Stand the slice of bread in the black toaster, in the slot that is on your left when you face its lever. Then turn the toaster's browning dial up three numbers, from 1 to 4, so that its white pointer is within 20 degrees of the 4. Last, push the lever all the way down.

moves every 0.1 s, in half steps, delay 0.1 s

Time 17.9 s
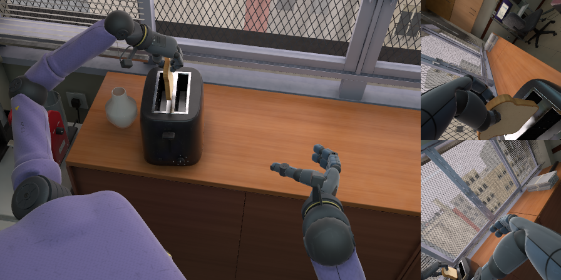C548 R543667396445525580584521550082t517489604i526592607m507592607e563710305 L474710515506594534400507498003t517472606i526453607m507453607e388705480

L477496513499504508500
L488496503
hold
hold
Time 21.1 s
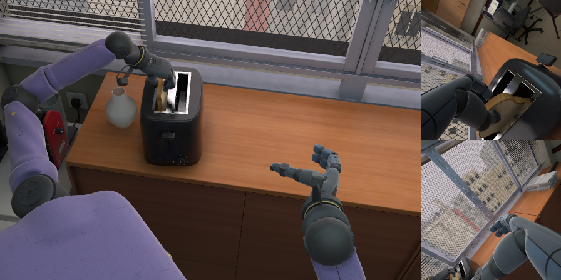C548 R543667396445525580584521550082t517489604i526592607m507592607e563710305 L469732518501595532400500500003t517472606i526453607m507453607e381712479

hold
hold
hold
Lt500501500i500498500m500498500
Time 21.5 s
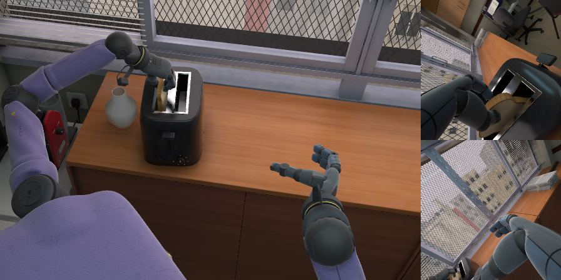C548 R543667396445525580584521550082t517489604i526592607m507592607e563710305 L469732518501595532400500500003t517472606i526453607m507453607e381712479

Lt500504500i500492500m500492500
Lt500506500i500489500m500489500
Li500490500m500490500
Lt500504500
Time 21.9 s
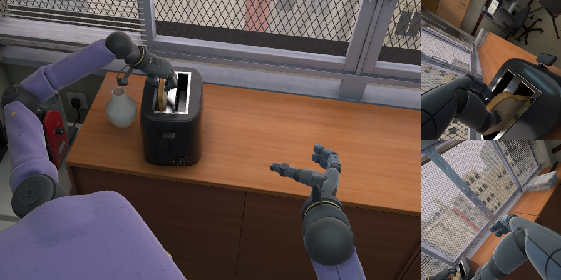C548 R543667396445525580584521550082t517489604i526592607m507592607e563710305 L469732518501595532400500500013t517475606i526447607m507447607e381712479

hold
hold
hold
hold
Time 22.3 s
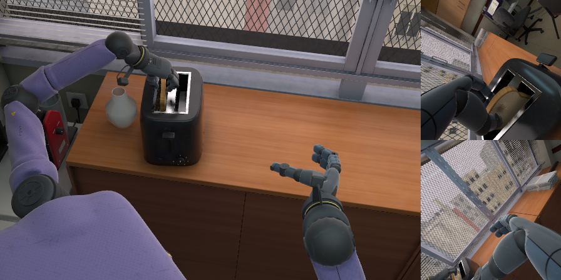C548 R543667396445525580584521550082t517489604i526592607m507592607e563710305 L469732518501595532400500500022t517478606i526441607m507441607e381712479

hold
L499490494502498500500t500507500i500493500m500493500
L499484488502496498500
L498474482501496494500
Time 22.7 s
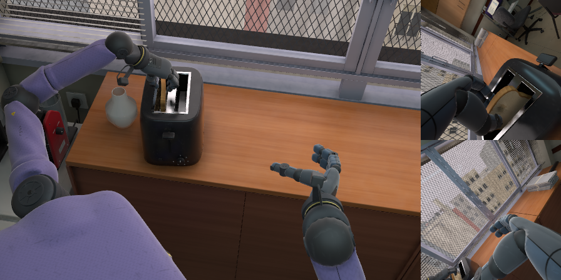C548 R543667396445525580584521550082t517489604i526592607m507592607e563710305 L469732518500595532400500500024t517479606i526440607m507440607e381712479

L499466476503494492500
L504462471504492487500
L512462466506488483500
L522468463505484479500
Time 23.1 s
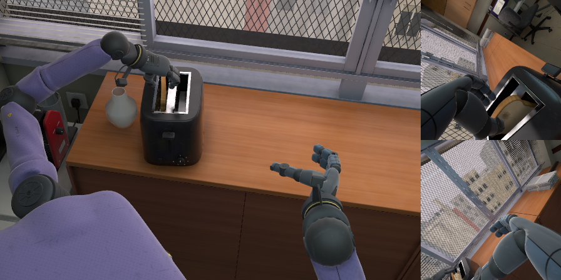C548 R543667396445525580584521550082t517489604i526592607m507592607e563710305 L470725514505594534400507495036t517485606i526434607m507434607e379712478

L532480462507484475500
L540492463507482473500
L546498462507480473500
L549502460508480471500
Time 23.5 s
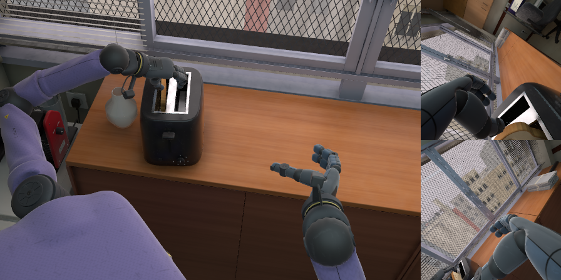C548 R543667396445525580584521550082t517489604i526592607m507592607e563710305 L477721506517590540405525483036t517485606i526434607m507434607e378713477

L551504459508480471500
L552506461508480471500e532494514
L552506461508480471500e542492517
L552504461508480469500
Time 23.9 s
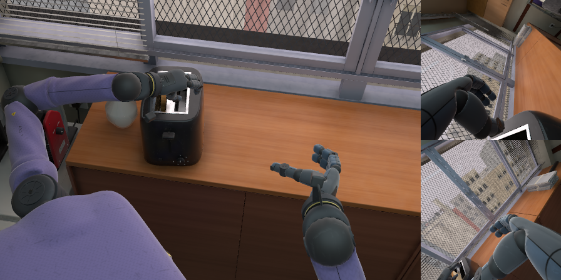C548 R543667396445525580584522550082t517489604i526592607m507592607e563710304 L488723499528582549416546471036t517485606i526434607m507434607e382713479

L552504461508478469500
L552504461508478471500
L552504461508480471500
L550506462508480469500e598510510
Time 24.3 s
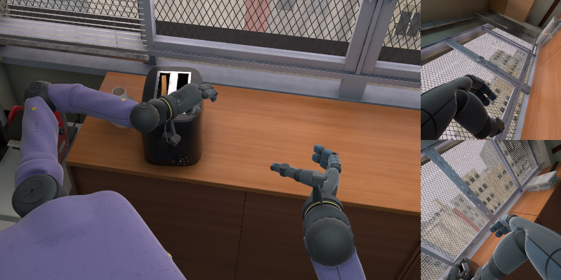C548 R543667396445525580584521550082t517489604i526592607m507592607e563710305 L500724491537571559434565463036t517485606i526434607m507434607e396713483

L548508462510478468500e601510505
L538514465510478470500
L522520469508480471500
L505530475508480471500
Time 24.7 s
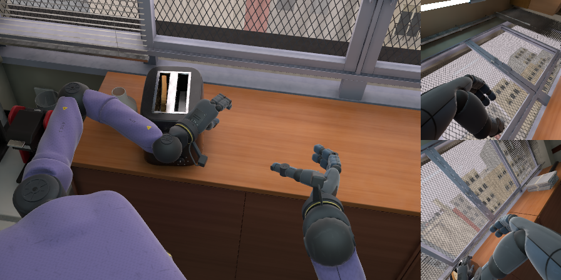C548 R543667396445525580584521550082t517489604i526592607m507592607e563710305 L510726483542558570457581459036t517485606i526434607m507434607e417716484

L491538479508480471500
L484538484507482475500
L480536488506486481500
L478532489506488483500e507570489
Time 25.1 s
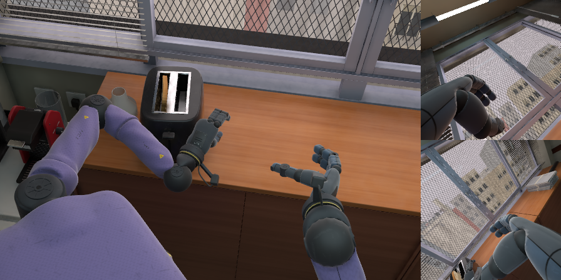C548 R543667396445525580584521550082t517489604i526592607m507592607e563710304 L510734479542545579482589459036t517485606i526434607m507434607e428725483

L474534489506486481500e494610481
L471540492508484481500e486620471
L471542492507484479500e483610464
L468546490509484475500e482606454
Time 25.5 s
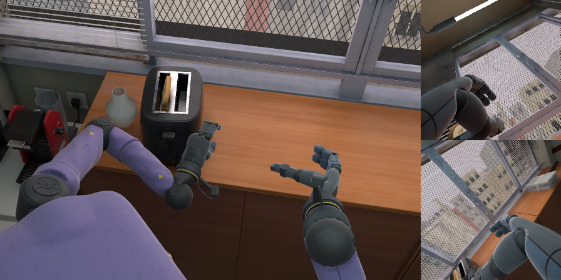C548 R543667396445525580584521550082t517489604i526592607m507592607e563710305 L505742477539536585499592462036t517485606i526434607m507434607e428744478

L464552486509482473500e479604444
L462558487508480471500e480598436
L460558487510478470500e481588432
L462556487510478470500e483578430
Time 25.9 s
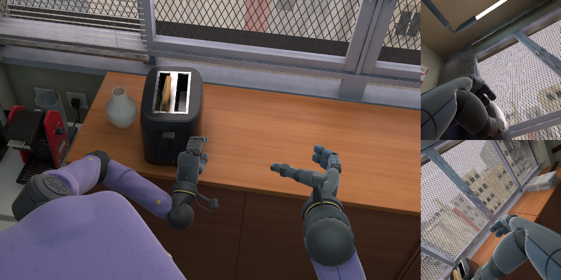C548 R543667396445525580584521551082t517489604i526592607m507592607e563710305 L497753475533524591523592468036t517485606i526434607m507434607e423767467

L464554488508480471500e485570425
L465554492508480471500e489560425
L467552496508480471500e495552426
L472548501508480471500e503544427
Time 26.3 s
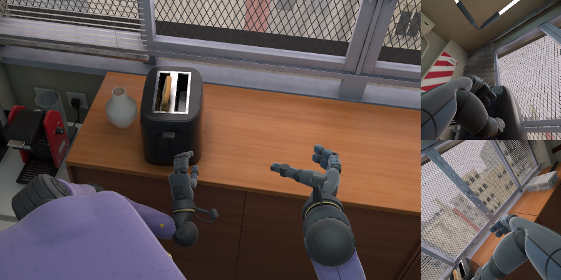C548 R543667396445525580584521550082t517489604i526592607m507592607e563710305 L489765473521511597547586480036t517485606i526434607m507434607e419782451

L474544505507482473500e508534433
L479536507507484477500e511524444
L483528508506486481500e515518456
L487518506502490488500e512512468
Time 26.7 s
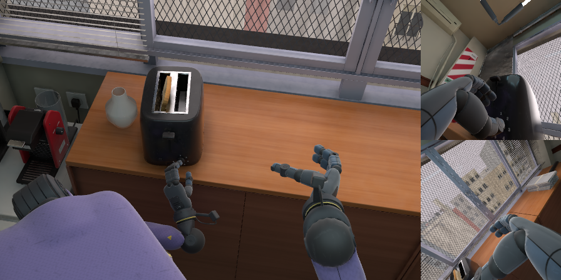C548 R543667396445525580584521550082t517489604i526592607m507592607e563710305 L483775474508502600566575493036t517485606i526434607m507434607e420790436

L490510503501494492500e509506479
L494504501e507502489
Le505500495
hold
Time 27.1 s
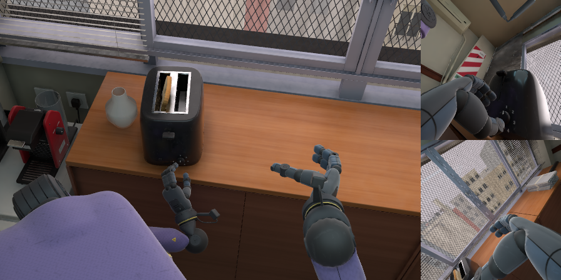C548 R543667396445525580584521551082t517489604i526592607m507592607e563710305 L481778475503500600571571498036t517485606i526434607m507434607e421792431

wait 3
L498498502
L496498502
hold
hold
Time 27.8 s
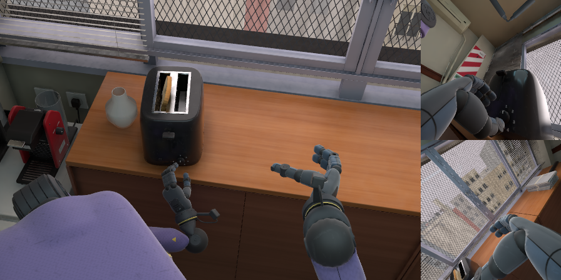C548 R543667396445525580584521550082t517489604i526592607m507592607e563710305 L481778476503500600571571497036t517485606i526434607m507434607e421792431

hold
L499498506
L498500514e505502493
L499500524e507504489
L499502528e508500497
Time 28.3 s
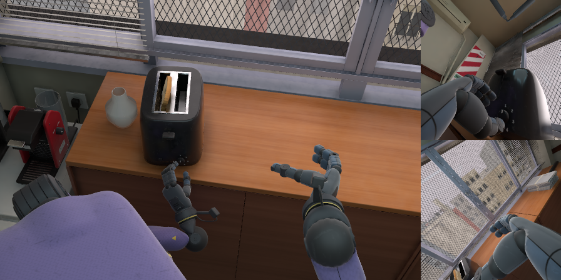C548 R543667396445525580584521550082t517489604i526592607m507592607e563710305 L481779477503500600571570498036t517485606i526434607m507434607e421792431

L499502526e506498501
L499500522e506500499
L498498514e507502493
L499498508e505502491
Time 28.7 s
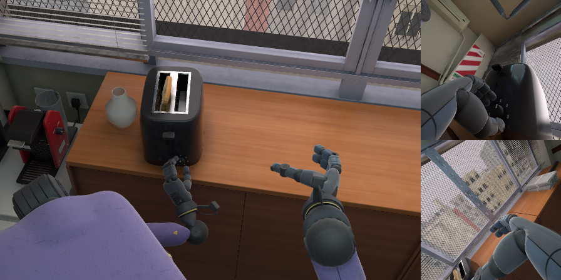C548 R543667396445525580584521550082t517489604i526592607m507592607e563710305 L481779483503500600571571498036t517485606i526434607m507434607e422792430

hold
hold
hold
Lt500494500i500506500m500506500
hold
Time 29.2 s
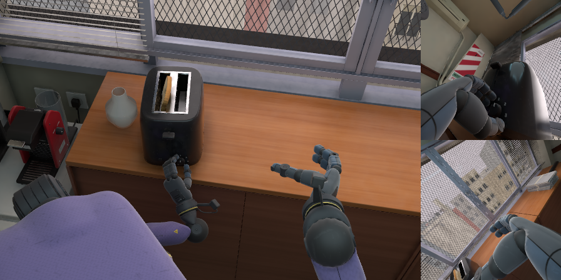C548 R543667396445525580584521550082t517489604i526592607m507592607e563710305 L481779484503500600571571498036t517485606i526434607m507434607e423793429

Li500506500m500506500
Lt500496500i500506500m500506500
Lt500496500i500506500m500506500
Lt500496500i500506500m500506500
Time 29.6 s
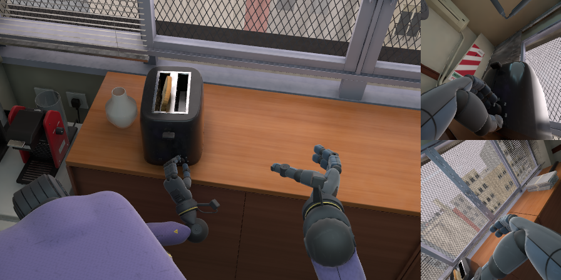C548 R543667396445525580584521550082t517489604i526592607m507592607e563710305 L481779484503500600571571497022t517479606i526442607m507442607e422793429

Lt500496500i500506500m500506500
Lt500501500i500500499m500506500
Lm500507499
L498498500t500496499i500504498m500503498
Lt500491498i500506497m500504498
Lt501488497i500508497m500505498
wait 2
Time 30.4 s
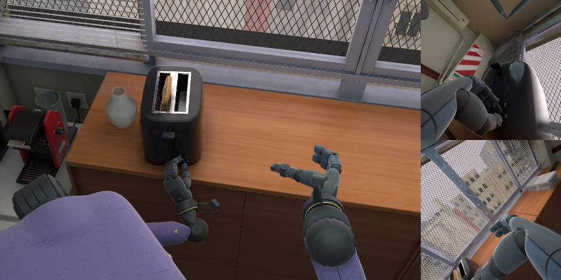C548 R543667396445525580584521550082t517489604i526592607m507592607e563710305 L481779484503500600571571498015t517477605i526446607m507446607e422793429

L498498498501500512500t501491498i500507498
L498498498501500528500t501493499i500506498m500504499
L498498498502500548500e469506492
L498498498502500566500t501491498i500507498
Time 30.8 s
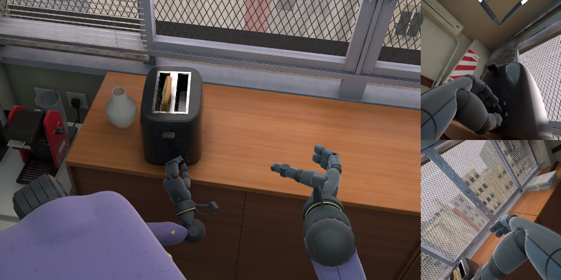C548 R543667396445525580584521550082t517489604i526592607m507592607e563710305 L481779484503500600560580498015t517477606i526446607m507446607e420793430

L500498500501500576500t501492498i500506498
L500498500504500578500t501491498i500507498
L498498498504500578500t502492498
L498498500504500578500t502491498i500507497
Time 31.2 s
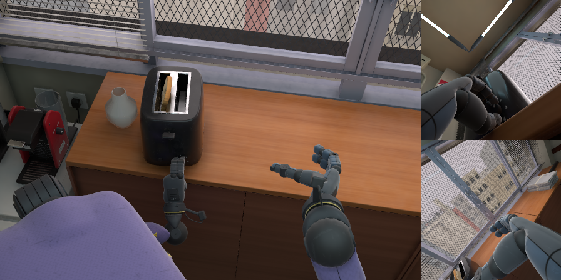C548 R543667396445525580584521551082t517489604i526592607m507592607e563710305 L481779484503500600507600500015t516476606i526446607m507446607e408793432

L500498500503500576500t502490498i500508497m500505498
L500498498501498576500
L498498500501498576500t502491498i500507497
L498500500504500578500t502492498i500506498m500504499
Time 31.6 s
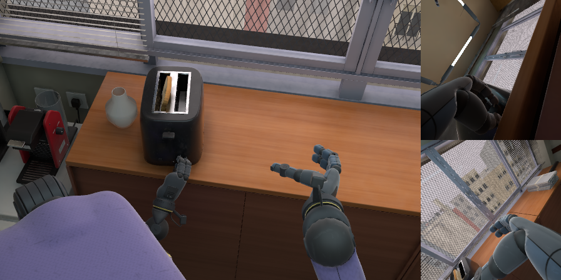C548 R543667396445525580584521551082t517489604i526592607m507592607e563710305 L481779484503501600450587501015t516476606i526446607m507446607e394789436

L498500500504500578500t502491498i500507498
L498498500503500576500t502490497i500508497m500505498
L498498500503500576500e479478525
L498498500503498576500
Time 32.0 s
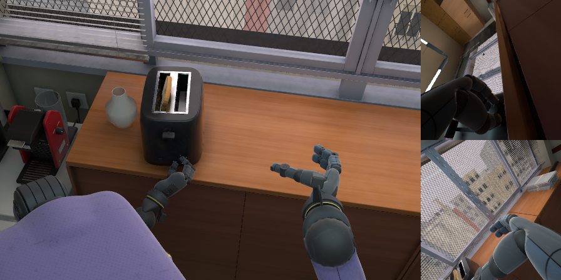C548 R543667396445525580584521550082t517489604i526592607m507592607e563710305 L481779484503500600411545503015t516476606i526446607m507446607e384784439

L498498500504498578500e502472548
L498498500501498574500
L498498500501500558500
L498498500501500538500
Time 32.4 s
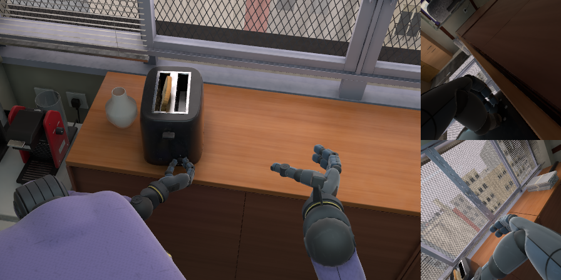C548 R543667396445525580584521550082t517489604i526592607m507592607e563710305 L482779484503500600401490503015t516477605i526446607m507446607e384779448

L498496500500500518500t503491498i500506498m500504499
Lt503492499m500503499
hold
hold
L496498500t501496499i500503499m500502499
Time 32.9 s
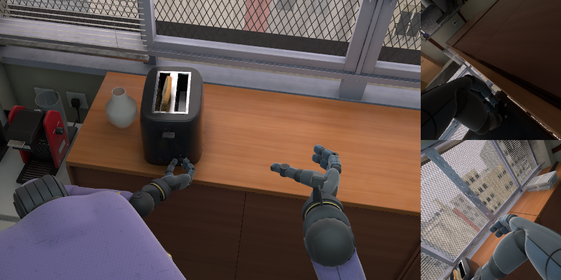C548 R543667396445525580584521550082t517489604i526592607m507592607e563710305 L482779484504500600403478504015t517477606i526446607m507446607e386777452

Lt500500499i500501500m500501500
Lt500502500i500498500m500498500
Lt500504500i500496500m500496500
Lt500510500i500488499m500491499
Li500487499m500488499
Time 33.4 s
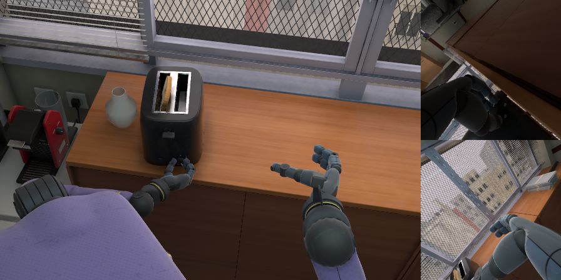C548 R543667396445525580584521550082t517489604i526592607m507592607e563710305 L481779484503500600403478503021t517479606i526443607m507443607e385777452

L500498498t500505500i500491499m500492499
Li500497500m500497500
hold
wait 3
L500496496
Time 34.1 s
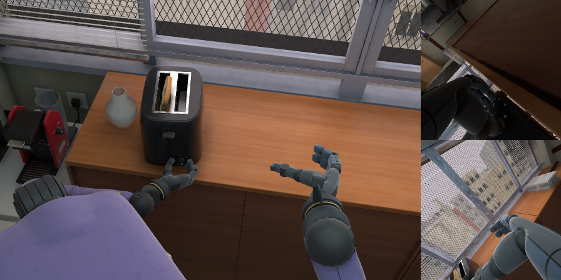C548 R543667396445525580584521550082t517489604i526592607m507592607e563710305 L481779484503500600403478503037t516486606i526434607m507434607e385777452

L499496490
L498498484
L497498478
L499496476
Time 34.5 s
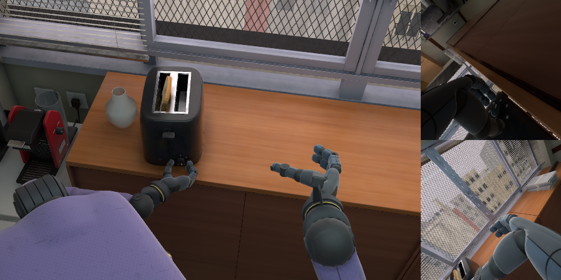C548 R543667396445525580584521550082t517489604i526592607m507592607e563710305 L481779482503500600403478503037t516486606i526434607m507434607e386778451

L500498480
L499498488
hold
hold
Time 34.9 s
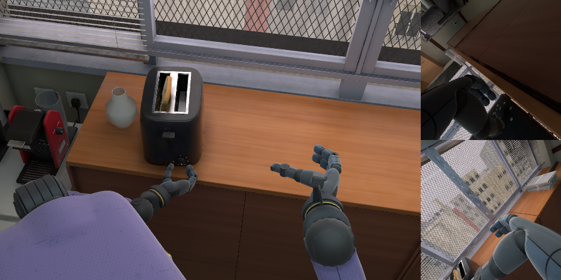C548 R543667396445525580584521550082t517489604i526592607m507592607e563710305 L481779479503500600403478503037t516486606i526434607m507434607e386779449

hold
L498494498500498496500
L500490496499496490500
L501486492500494484500
L501482490501492478500
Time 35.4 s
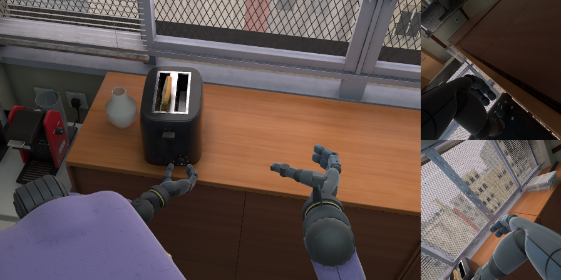C548 R543667396445525580584521550082t517489604i526592607m507592607e563710305 L482778478501501600401483501037t516486606i526434607m507434607e387780448

L501476490500490470500
L501472488500488466500
L501470488498486466500e525522475
L502470488498486466500
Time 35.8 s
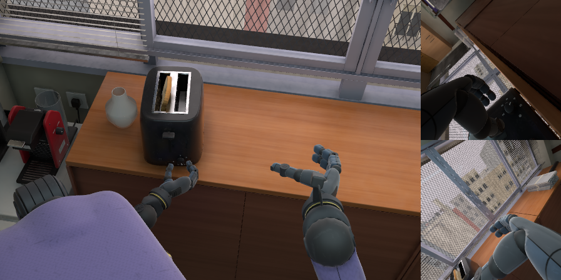C548 R543667396445525580584521550082t517489604i526592607m507592607e563710305 L482773476493502600400506493037t516486606i526434607m507434607e389785442

L502470488500488466500
L501472488500488466500
L501470488500486466500
L502470488500486466500
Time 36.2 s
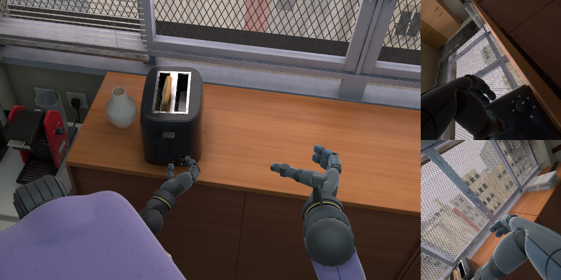C548 R543667396445525580584521550082t517489604i526592607m507592607e563710305 L482767474484506599406531483037t516486606i526434607m507434607e395789436

L502470488500488466500
L501470490500488466500
L499470490500486466500
L499470490500486466500
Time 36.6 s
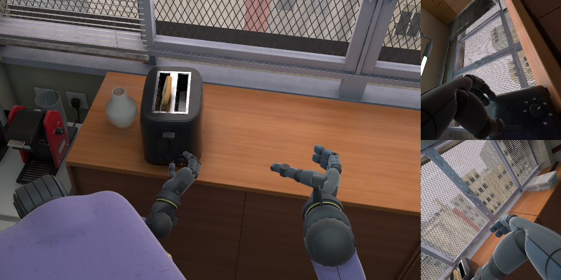C548 R543667396445525580584521550082t517489604i526592607m507592607e563710305 L482761472476512596420554474037t516486606i526434607m507434607e403793430

L497472494500486466500
L492472497500488466500
L488472501500488464500
L486472504500486466500e532500502
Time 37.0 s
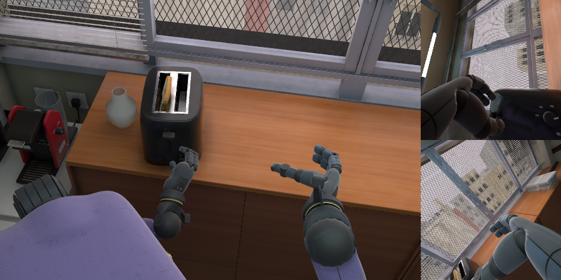C548 R543667396445525580584521550082t517489604i526592607m507592607e563710305 L482755471471520594440572466037t516486606i526434607m507434607e411794425

L485472506500486466500e533492524
L485472508500486466500e531492524
L485472508500486466500e533490520
L485472506498488466500e531488526
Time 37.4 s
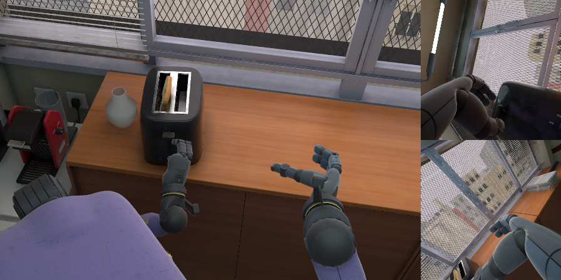C548 R543667396445525580584521550082t517489604i526592607m507592607e563710305 L479750472467528590465585460037t516486606i526434607m507434607e418794428

L485476510498488466500e531488522
L488480516500486464500e533492508
L492486519500486464500e534494502
L497492521500488466500
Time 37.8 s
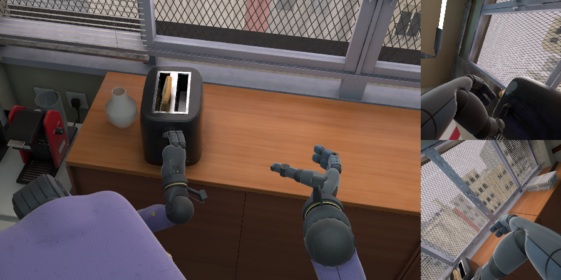C548 R543667396445525580584521550082t517489604i526592607m507592607e563710305 L476746475467538586493590457037t516486606i526434607m507434607e424791431

L497496523498488470500
L497498521499490476500
L498496514500494482500
L497498508501496488500
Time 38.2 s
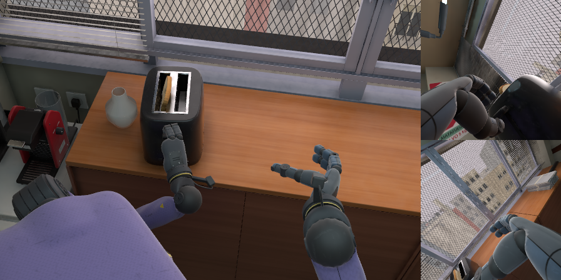C548 R543667396445525580584521550082t517489604i526592607m507592607e563710305 L476746480469545584515589457037t516486606i526434607m507434607e430790432

L499498504499498494500
hold
hold
hold
L496504499
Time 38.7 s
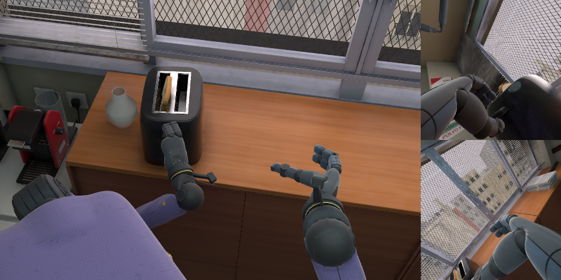C548 R543667396445525580584521550082t517489604i526592607m507592607e563710305 L476746480470547583520588457037t516486606i526434607m507434607e432790432

L496510499
L498518500
L498526500
L498536498
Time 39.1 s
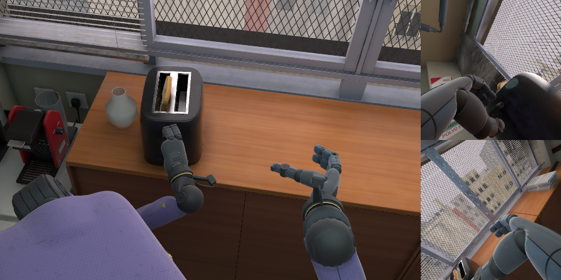C548 R543667396445525580584521550082t517489604i526592607m507592607e563710305 L476749481470547583519588457037t516486606i526434607m507434607e430790431

L498544498
L498550498
L498552500m500501500
L498550500i500501500e481504496
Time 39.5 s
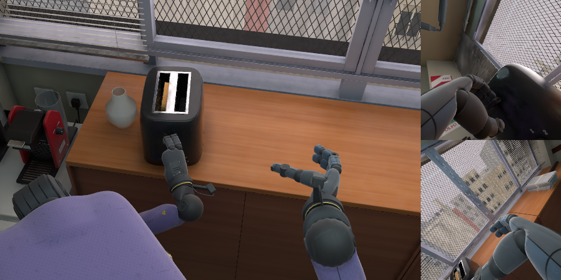C548 R543667396445525580584521550082t517489604i526592607m507592607e563710305 L476760480470547583519588457037t516486606i526433607m507433607e426792428

L498546500
L498538500
L498528500i500502500m500502500
L498516498i500501500m500501500
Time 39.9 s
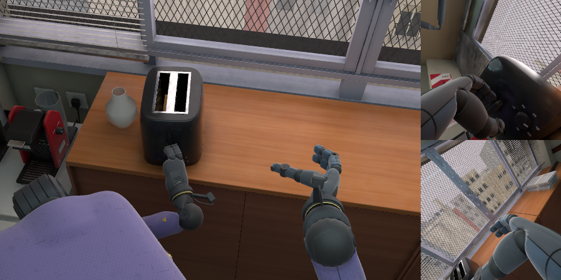C548 R543667396445525580584521550082t517489604i526592607m507592607e563710305 L476769480469547583519588457036t516486606i526434607m507434607e422793427

L498508498
hold
hold
Li500502499m500502499
Li500503499m500503499
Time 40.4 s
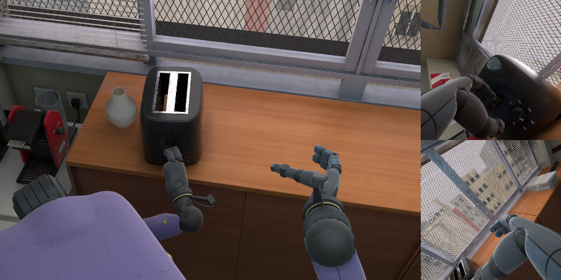C548 R543667396445525580584521550082t517489604i526592607m507592607e563710305 L476771480470547583519588458038t516486606i526432607m507432607e421793426

Lt500506500i500496499m500496499
L496496500t500517500i500483500m500484500
L498490500i500481499m500481499
L498478500i500487500m500486500
L501468496i500496500m500496500
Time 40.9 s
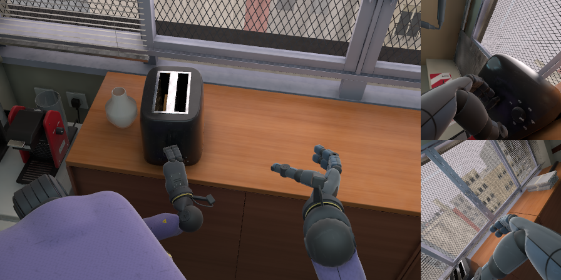C548 R543667396445525580584522550082t517489604i526592607m507592607e563710305 L476770480469547583519588457063t516498606i526420607m507420607e421794426

L508464487i500501501m500501501
L515466476i500502500m500502500
L524470465
L533474456
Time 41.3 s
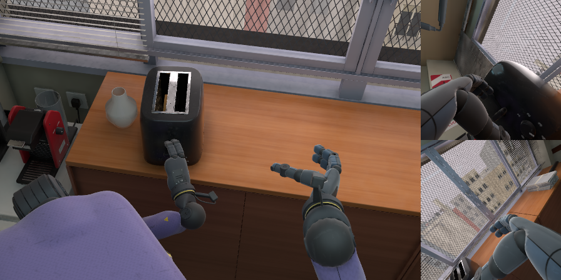C548 R543667396445525580584521550082t517489604i526592607m507592607e563710305 L478764478470547583519588457071t516503606i526416607m507416607e425793426

L535478455
L529482460e537492487
L521488471
L512492480
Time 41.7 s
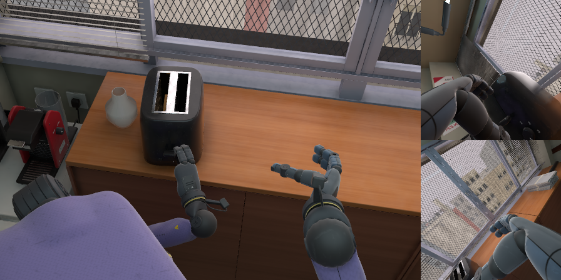C548 R543667396445525580584521550082t517489604i526592607m507592607e563710305 L485759469470547583519588457071t516503606i526417606m507417606e434792422

hold
L500496498
L498498500
hold
